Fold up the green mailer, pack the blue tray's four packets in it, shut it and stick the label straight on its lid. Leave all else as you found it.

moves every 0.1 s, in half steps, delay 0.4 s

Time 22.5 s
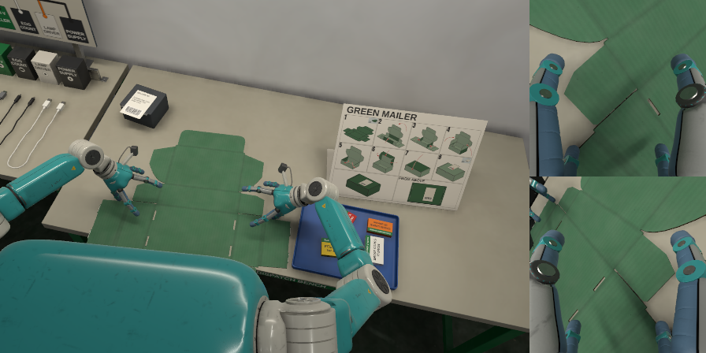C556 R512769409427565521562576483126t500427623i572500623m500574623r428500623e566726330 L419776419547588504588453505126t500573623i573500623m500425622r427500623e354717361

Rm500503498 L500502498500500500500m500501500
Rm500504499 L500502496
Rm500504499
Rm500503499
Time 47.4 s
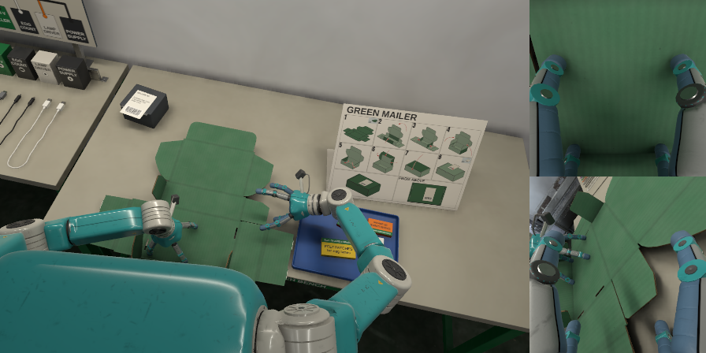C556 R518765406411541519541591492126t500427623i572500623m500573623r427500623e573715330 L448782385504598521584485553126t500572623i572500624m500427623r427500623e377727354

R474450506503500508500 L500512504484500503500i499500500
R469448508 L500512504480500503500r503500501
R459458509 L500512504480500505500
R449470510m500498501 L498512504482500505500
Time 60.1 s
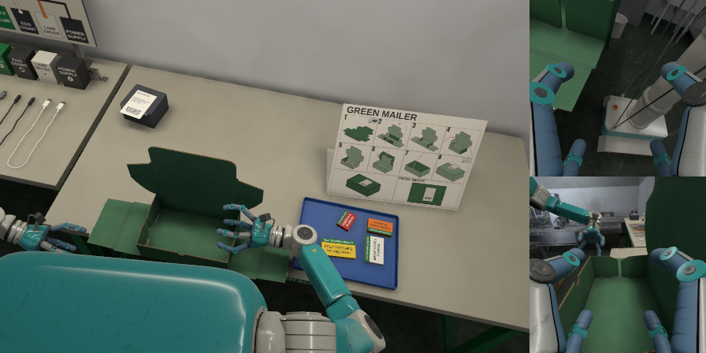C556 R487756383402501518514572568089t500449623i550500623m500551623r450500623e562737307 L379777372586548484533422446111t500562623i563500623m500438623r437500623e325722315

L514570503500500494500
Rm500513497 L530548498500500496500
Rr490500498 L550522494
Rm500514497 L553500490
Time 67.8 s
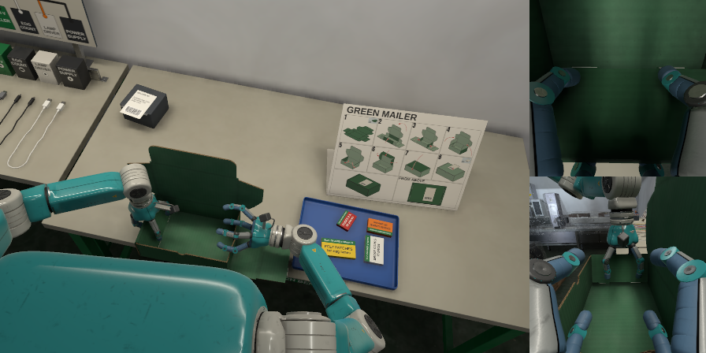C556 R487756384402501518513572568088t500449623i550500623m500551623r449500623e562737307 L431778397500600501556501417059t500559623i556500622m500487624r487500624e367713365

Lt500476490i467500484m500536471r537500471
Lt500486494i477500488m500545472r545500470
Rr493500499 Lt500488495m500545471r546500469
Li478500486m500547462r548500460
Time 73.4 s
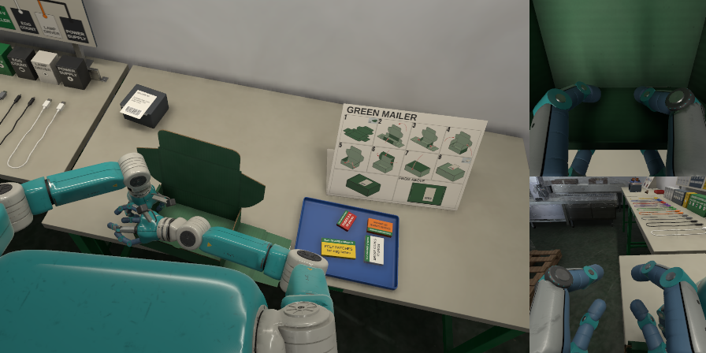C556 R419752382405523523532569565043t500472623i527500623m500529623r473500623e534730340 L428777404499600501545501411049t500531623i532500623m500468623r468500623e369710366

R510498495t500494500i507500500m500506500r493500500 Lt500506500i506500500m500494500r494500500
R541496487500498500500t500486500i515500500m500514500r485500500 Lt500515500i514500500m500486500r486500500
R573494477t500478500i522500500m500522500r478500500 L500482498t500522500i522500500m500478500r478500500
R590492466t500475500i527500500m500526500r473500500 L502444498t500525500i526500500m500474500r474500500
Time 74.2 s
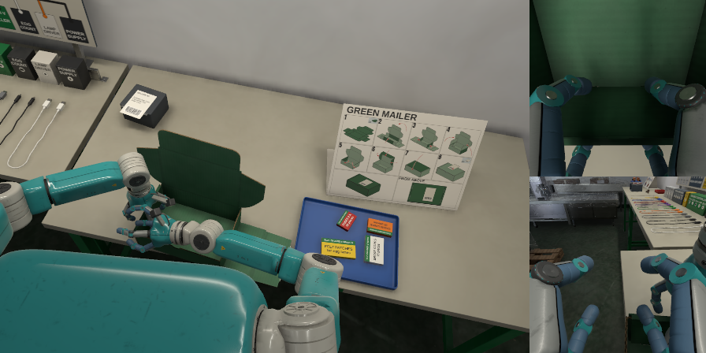C556 R430751379405523522532569565074t500455624i543500623m500543624r457500623e543729338 L428774404499600501545501411081t500548623i547500623m500453624r453500624e368710367

R591496453489504493500r499500500 L513490491500464500500t500501500m500499500
R580494462490504495500 L513496491500462500500
R576492469492504497500 L513496491500462500500
R584492468492504497500 L513496491500462498500
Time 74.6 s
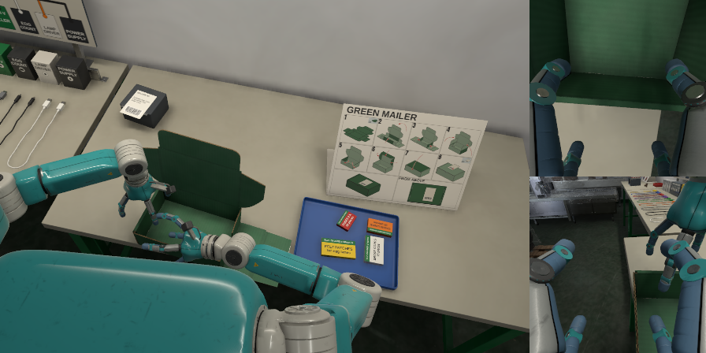C556 R450750368406527523535571561111t500438624i562500623m500562623r438500623e562728326 L430762403499600501556501417121t500567623i567500623m500433623r433500623e366705369

R594496465492506495500 L513496491500462498500e512518493
R598506463490506495500 L513496491500460500500
R596516463490506497500 L513496491500462500500
R592524465492506497500 L513494491500462500500
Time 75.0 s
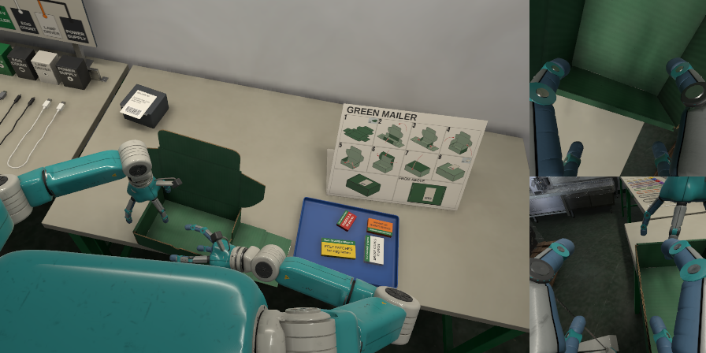C556 R471750359409532524540574554112t500437624i563500623m500563623r437500623e582717313 L433761401499600500579501439122t500568623i567500623m500432623r433500623e369707369

R590536468492506495500 L513494489500462500500
R588544470492506495500 L513496491500462500500
R588550472492506497500 L512496493500460500500
R586554472492506497500 L513496491500460500500
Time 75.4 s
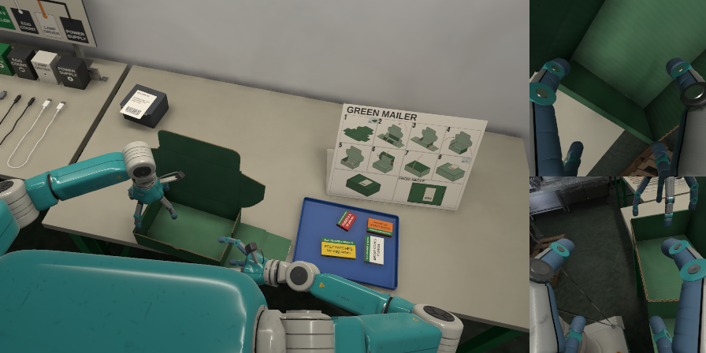C556 R492753352411538526546576546112t500437624i563500623m500563623r437500623e592708296 L436761400499600500593501464122t500568623i567500623m500432623r433500623e372710368

R584556472492504495500 L513496491500462500500
R582556472492504495500 L515498491500462500500e517518491
R582556474492506497500 L519502489500462500500
R577554479494504496500 L521506486500462500500
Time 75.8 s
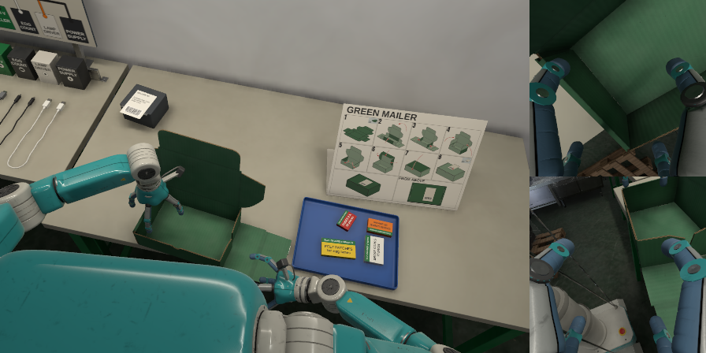C556 R511764345414542527550577539112t500437624i563500623m500563623r437500623e593707278 L439760398499600500600501493122t500568623i567500623m500432623r433500623e375712367

R563546484496502496500 L521506488500462500500
R535524491 L521508488500460500500
R510506497 L519518489500466500500e512502499
L512544493500478500500
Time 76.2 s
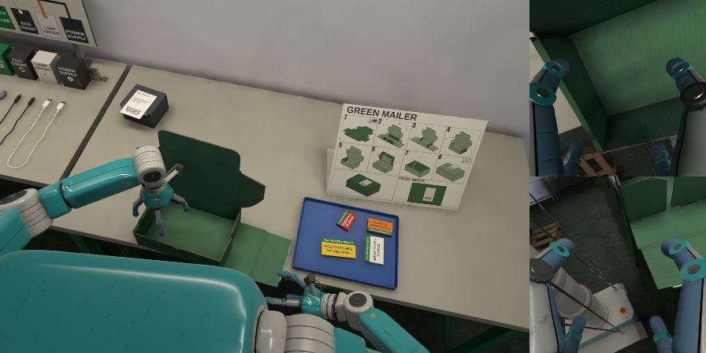C556 R527775340416546527553578533112t500437624i563500623m500563623r437500623e592707272 L442761396499600499598501518122t500568623i567500623m500432623r433500623e378714365

L504568498
L502578498500498500500
L500570500
L500560498
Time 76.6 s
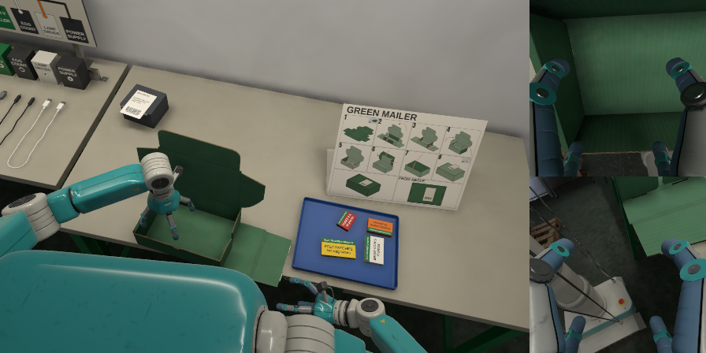C556 R533780339416547527554578532112t500437624i563500623m500563623r437500623e591708270 L446765394499600499590501543122t500568623i567500623m500432623r433500623e382716364

L500544498
L498522500502500500500
L498510498
hold
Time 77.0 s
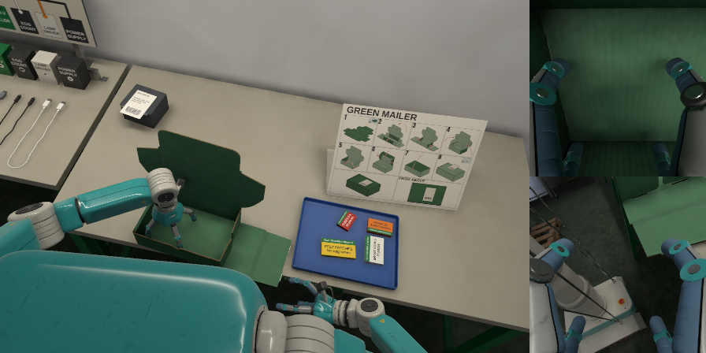C556 R533780339416547527554578532112t500437624i563500623m500563623r437500623e591708270 L447782394499600499589501545122t500568623i567500623m500432623r433500623e384721360

hold
hold
Lt500499500
R500498504 Li499500500r501500501
R500500506
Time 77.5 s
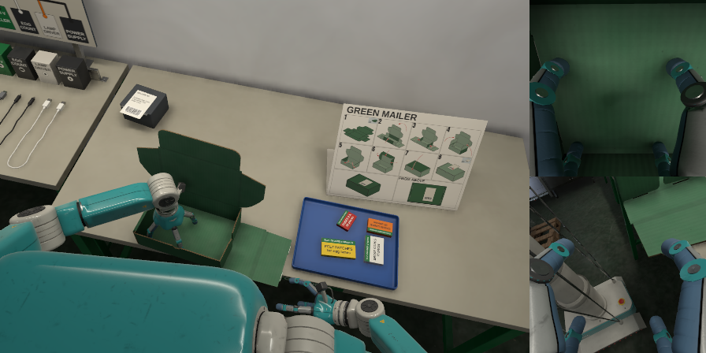C556 R533780339416547527554578532112t500437624i563500623m500563623r437500623e591708270 L447784394500600500589500545122t500568623i568500623m500432623r432500623e384722360

hold
L498510498
hold
Lm500501501
R500512502500500502500
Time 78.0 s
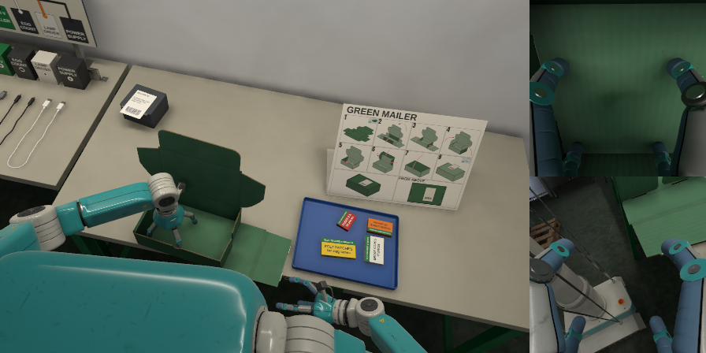C556 R533780339416547527554578532112t500437624i563500623m500563623r437500623e591709271 L447784394500600499589501545122t500568623i568500623m500432623r432500623e384722360

R500546506500500506500e479540512
R499568508503500508500e463562521
R493572509503500510500e457566521 Lm500501500
R479556512
R461530517500500502500
R451504519 Li498500501
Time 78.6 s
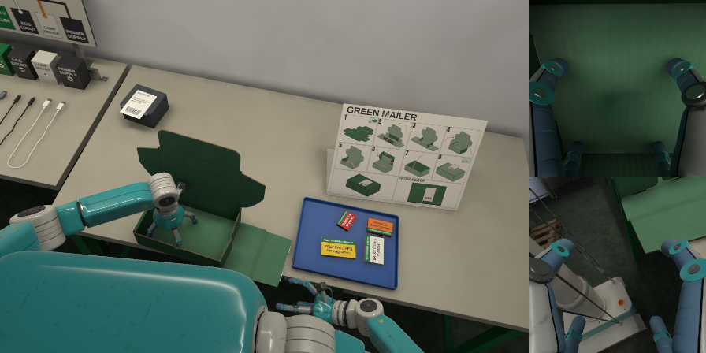C556 R533787340415545527552579532112t500437624i563500623m500563623r437500623e587716273 L447784394500600499589501545122t500568623i568500623m500432623r432500623e385721360

R451488515500500500500 Lt500498501m500502500
R463470513502500502500
R480450507506498504500 Lr502500500
R492436507508496503500
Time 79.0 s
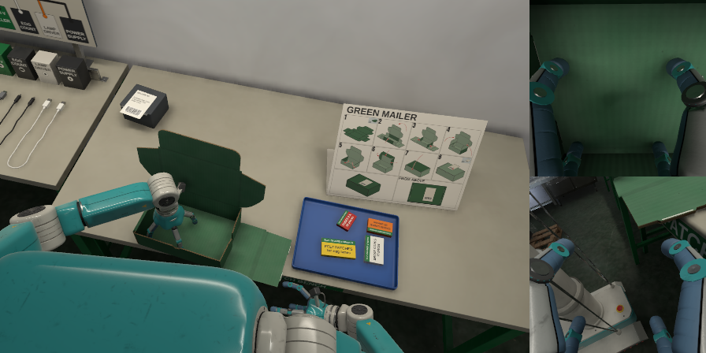C556 R527797343413541528549581533112t500437624i563500623m500563623r437500623e581725277 L447784394500600499589501545122t500568623i568500623m500432623r432500623e384722360

R491434509512496503500 Li498500501
R483436511516496505500 Lr502500501
R477440516520494505500 Lm500502501
R473444522522488504500i500500499
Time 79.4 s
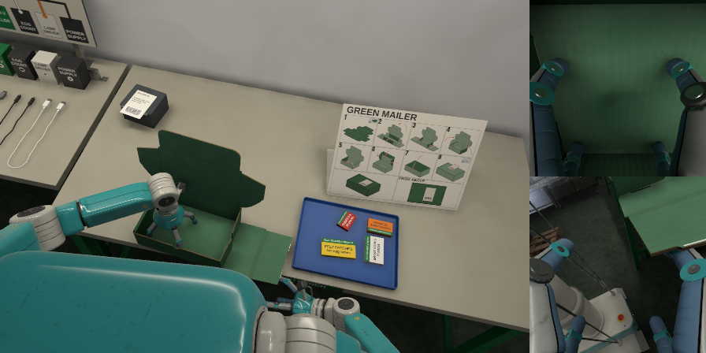C556 R521791345413539528548581535112t500437624i563500623m500563623r437500623e582723277 L447784394500600500589500545121t500568623i568500623m500433623r432500623e384722360

R472450530520478501500i501500499
R475458544518474499500
R484472559512484497500i503500499
R489480569508494497500
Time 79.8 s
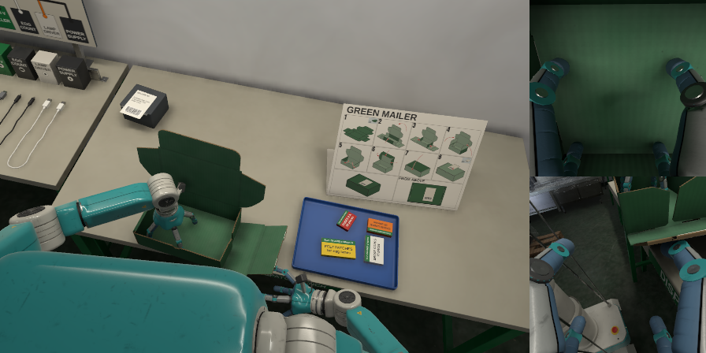C556 R517777348411534529544577546112t500437624i562500624m500563623r437500623e585719275 L447784394500600500589500545122t500568623i568500623m500433623r432500623e384722360

R493484575506496500500i504500500 Lr503500501
R489486575504500500500e486508563
R475486566502506500500 Lm500502502
R462486555502510498500
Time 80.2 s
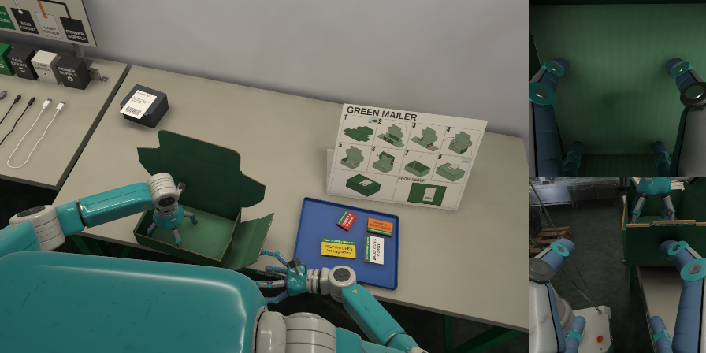C556 R513769357407531520537570561112t500437624i561500623m500563623r437500623e585720285 L447784394500600500589500545122t500568623i568500623m500433623r432500623e384722360

R453488547500512498500
R451488542498512496500 Li498500501m500502501
R450488536497508488500
R452490531494504476500 Li498500500m500502500
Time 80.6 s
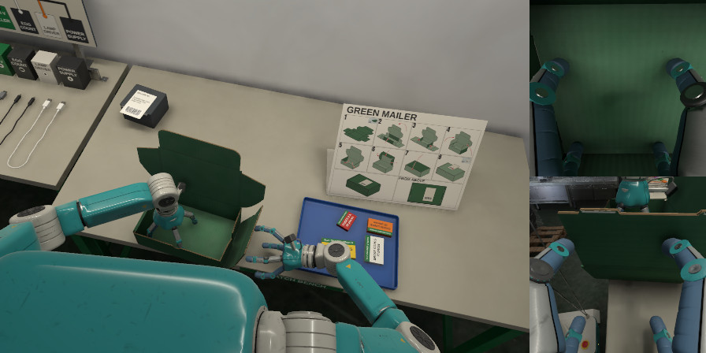C556 R509766373408531522538568563112t500437624i564500623m500563623r437500623e582723299 L447784394500600500589500545121t500567623i568500623m500432623r432500623e385721360

R456494527490500471500
R462498523490500467500i500500499
R471504518489500465500 Li499500500
R479506514487500463500i499500500
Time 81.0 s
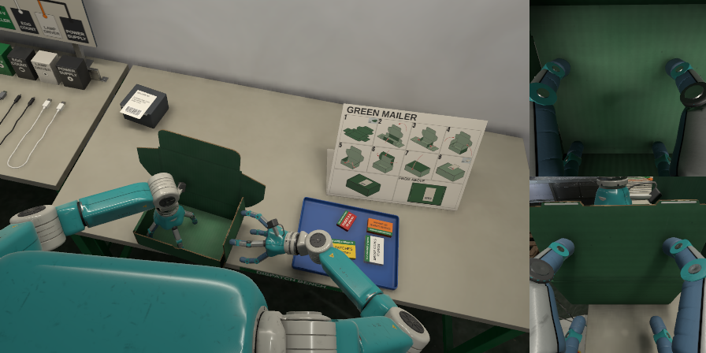C556 R499764381411535528545567560112t500437624i564500623m500563623r437500623e580723306 L447784394499600500589501545121t500567623i567500624m500432624r432500623e385721360

R483508511487500463500
R487510509487500463500 Lr503500502
R486512507487500463500
R488510507490500469500 Lt500499500i499500501
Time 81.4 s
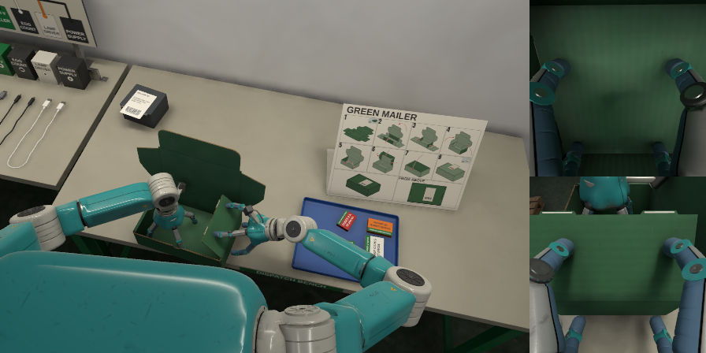C556 R492764386422556526560558555112t500437623i564500623m500563623r437500623e582710324 L447784394500600500589500545121t500567623i567500623m500432623r432500623e384721360

R494504504493500482500t500501499 Lr503500501
Lm500503501
Ri499500501
hold
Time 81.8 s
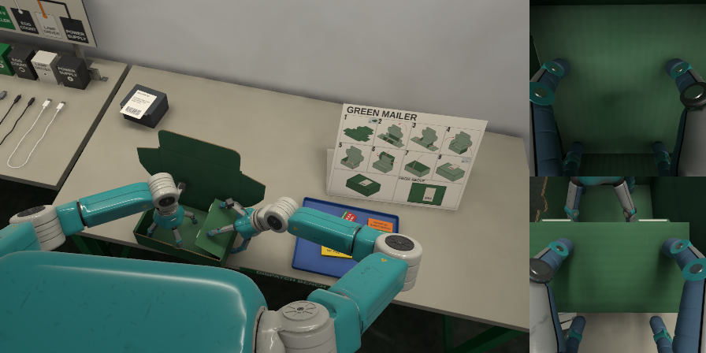C556 R489766388440577520574545551112t500437623i564500623m500563623r437500623e577701338 L447784394500600499589500545121t500567623i567500623m500432623r432500624e384721360

R498504500497502492500t500505501i494500501m500495500r505500500
R498512500492502478500i495500500
R496518500490502467500m500495500r505500500 Lt500501500m500502500
R498520500487500463500i495500500m500495500r505500500 Lr503500500
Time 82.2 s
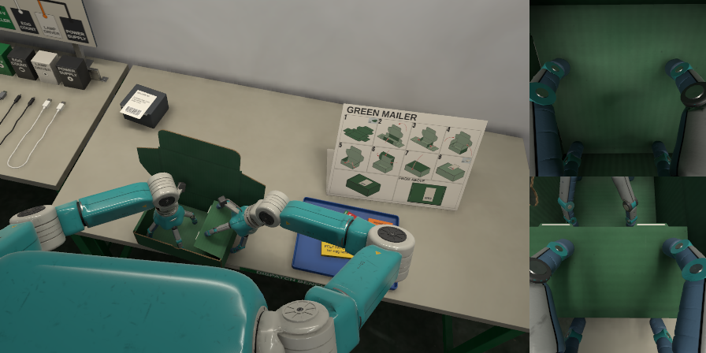C556 R488767389445582518577540550112t500437622i564500623m500563623r437500623e574700341 L447784394500600500589500545121t500567623i567500623m500433623r433500624e385721360

R498518500487500461500i494500500m500494500r505500500 Li499500500
R500518500487500461500t500502500i494500500m500494500r505500500
R500518500487500463500t500503500i494500500m500494500r505500500
R502518498490500467500t500503500i493500501m500494500r505500500
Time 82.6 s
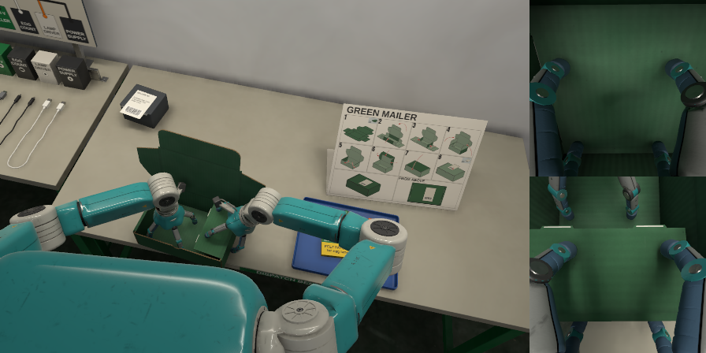C556 R488770389458589515582532547104t500441623i561500623m500559623r441500623e570700345 L447784394500600500589500545121t500567623i567500623m500433623r433500623e385721360

R502516498492500472500i493500501m500494500r505500500
R504512498492500478500t500498500i498500501m500495500r505500500
R506506498495500486500m500495500r505500500
R506504498m500495500r505500500 Lm500501501r503500501
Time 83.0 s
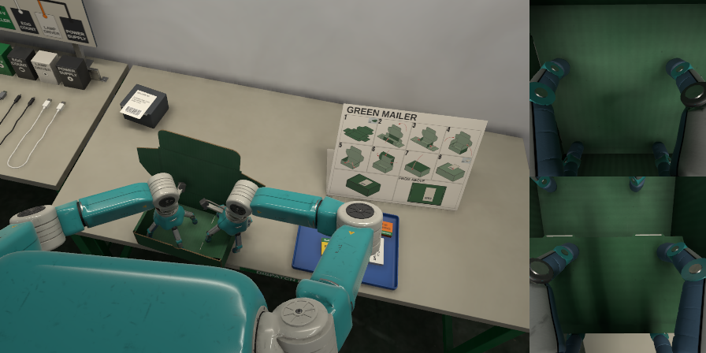C556 R489774388484599506589512545096t500443623i557500622m500552623r447500623e558698354 L447784394500600500589500545121t500568623i567500623m500433623r432500623e385721360

R506502500m500495500r505500500 Lr503500502
R504502500i499500500m500495500r505500500
R504502500m500495500r505500500 Lm500501501
R504502500i499500500m500495500r505500500
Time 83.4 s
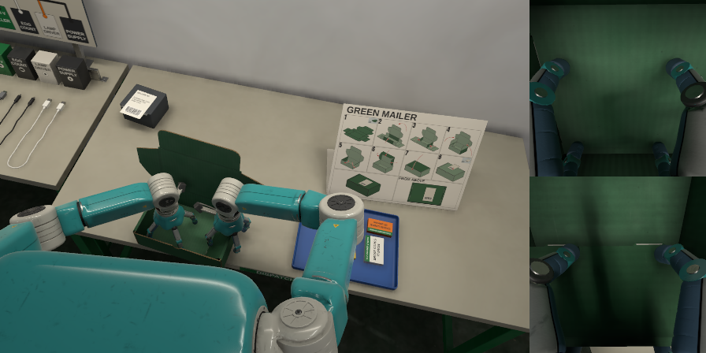C556 R490777388500600501590499544090t500442623i556500623m500546623r453500623e551698358 L447784394500600500589500545121t500568623i567500623m500433623r432500623e385721360

R504502500m500495500r505500500
Rm500495500r505500500
Rm500495500r505500500 Lr503500501
Rm500495500r505500500 Li500500501
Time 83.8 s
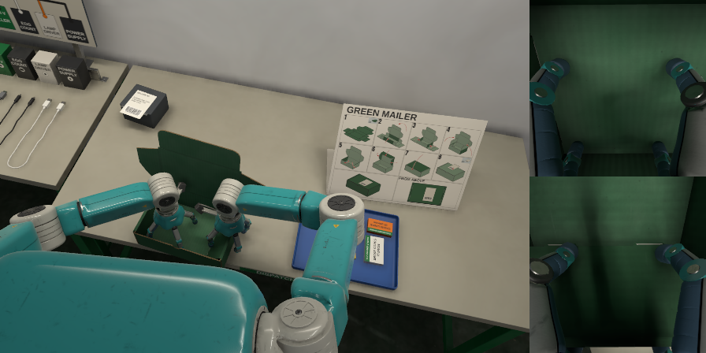C556 R491777388500600501590500545085t500442623i556500623m500541623r458500623e551698358 L447784394500600499589501545121t500568623i567500623m500433623r433500623e385721360

Rm500495500r505500500
Rm500495500r505500500
Rm500495500r505500500
Rm500495500r505500500 Lm500501500
